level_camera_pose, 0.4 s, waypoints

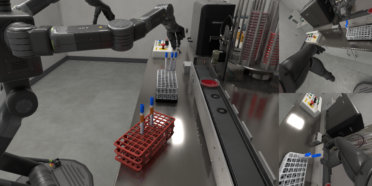R 195 282 1120, 25 97 -3, 45 -9 89, 29, tips 15 25 124, 24 68 125, 6 69 125, -10 40 66, -21 39 60. L -185 175 1136, 0 100 0, -79 0 -62, 96, tips 15 12 123, 21 -106 124, 4 -106 125, -13 -107 122, -28 -104 102. Camera 506, 0 45 89, 100 0 0
R549571530525597497545491589029t500500500i500500500m500500500r500500500l500500500 L454544534500600500421500438096t500500500i500500500m500500500r500500500l500500500

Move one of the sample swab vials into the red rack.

R550574531526597498545490589029m500499500
